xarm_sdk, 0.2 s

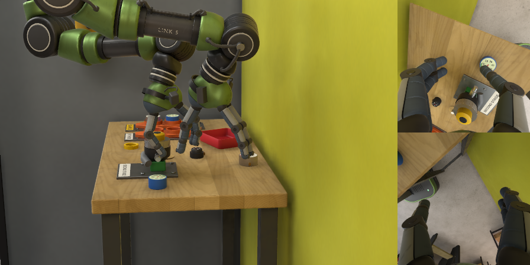R 618 -35 137, 6 1 -100, 98 -20 5, 126, tips 0 -75 146, 12 74 147, -12 74 147. L 497 122 98, 30 2 -95, -79 -56 -26, 62, tips 0 40 146, 12 -39 147, -12 -39 147. Base. Camera 911 -1303 481, -24 94 -23, 97 25 -1
right.set_servo_cartesian([618.0, -34.6, 137.1, 176.9, -1.4, 78.8])
right.set_gripper_position(850)
right.move_thumb(0.0, -74.8, 145.6)
right.move_index(11.5, 73.6, 146.7)
right.move_middle(-11.5, 73.6, 146.7)
left.set_servo_cartesian([497.4, 121.8, 98.1, -164.9, -8.8, -57.2])
left.set_gripper_position(416)
left.move_thumb(0.0, 39.8, 145.9)
left.move_index(11.5, -39.0, 146.9)
left.move_middle(-11.5, -39.0, 146.9)
base.move(0.0, 0.0, 0.0)

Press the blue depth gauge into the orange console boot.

right.set_servo_cartesian([618.3, -34.7, 137.1, 176.8, -1.3, 78.8])
left.set_servo_cartesian([463.6, 101.6, 74.1, -173.9, -4.5, -47.7])
left.set_gripper_position(378)
left.move_thumb(0.0, 33.8, 144.9)
left.move_index(11.5, -35.0, 145.9)
left.move_middle(-11.5, -35.0, 145.9)
base.move(0.0, 0.3, 0.0)
